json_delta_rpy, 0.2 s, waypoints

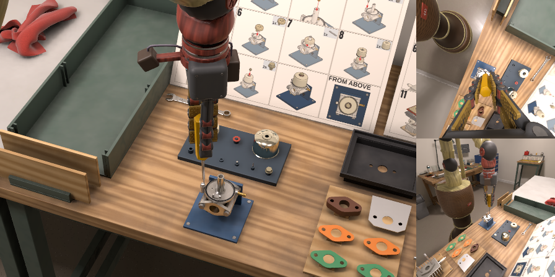R 550 -145 175, 0 -1 -100, 93 37 0, 21. Base. Camera -183 -324 947, 68 16 -71, 25 -97 2

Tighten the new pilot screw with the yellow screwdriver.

{"arm": {"position": {"x": 0.1, "y": 0.3, "z": 0.3}, "rotation": {"roll": 0.4, "pitch": 0.4, "yaw": 31.5}, "grip": 0.09}, "base": {"forward": -0.1, "left": -0.1, "turn_left": 0.0}}
